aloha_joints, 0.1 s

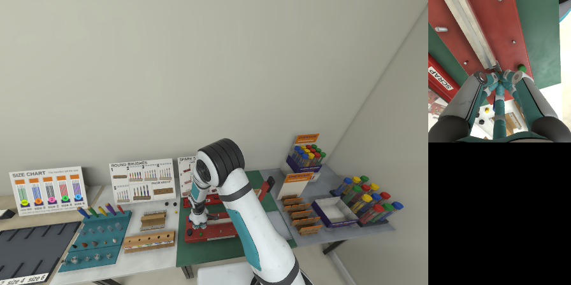R joints -30 41 121 0 18 -73, 424 213 80, 0 0 -100, -23 97 0, 7, tips 0 -12 147, 12 -4 147, 7 9 147, -6 9 147, -10 -3 147. Torso joints 756. Base. Camera 26 177 958, 80 -9 -59, -11 -99 0
[-0.529, 0.714, 2.115, -0.003, 0.314, -1.267, 0.05, 0.000, -0.012, 0.147, 0.012, -0.004, 0.147, 0.007, 0.009, 0.147, -0.006, 0.009, 0.147, -0.010, -0.003, 0.147, 0.756, 0.000, 0.000, 0.000]

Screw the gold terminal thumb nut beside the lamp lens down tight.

[-0.524, 0.732, 2.111, 0.039, 0.301, -0.833, 0.03, 0.000, -0.011, 0.147, 0.008, -0.003, 0.146, 0.005, 0.008, 0.146, -0.006, 0.008, 0.146, -0.008, -0.003, 0.146, 0.756, 0.000, 0.000, 0.000]
